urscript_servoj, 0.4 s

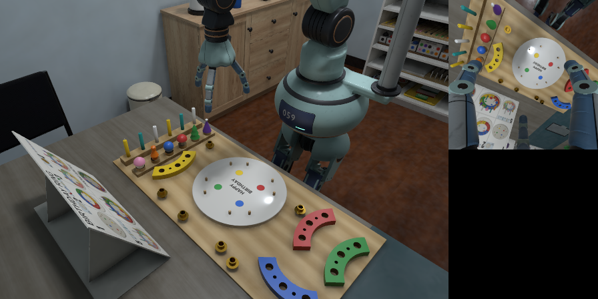R joints 9 11 117 1 48 -99, 404 -61 309, 0 0 -100, 0 100 0, 142, tips 0 -82 147, 71 41 147, -71 41 147. Torso joints 315. Base. Camera 934 519 744, -54 -56 -63, -72 69 0
servoj([0.1518, 0.1906, 2.0385, 0.0165, 0.8333, -1.7332])
rq_move(0)
set_thumb([0.000, -0.082, 0.147])
set_index([0.071, 0.041, 0.147])
set_middle([-0.071, 0.041, 0.147])
set_torso([0.315])
set_base([0.000, 0.000, 0.0000])

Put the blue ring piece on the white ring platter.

servoj([0.1359, 0.1899, 2.0289, 0.0139, 0.8434, -1.6894])
rq_move(8)
set_thumb([0.000, -0.074, 0.147])
set_index([0.064, 0.037, 0.147])
set_middle([-0.064, 0.037, 0.147])
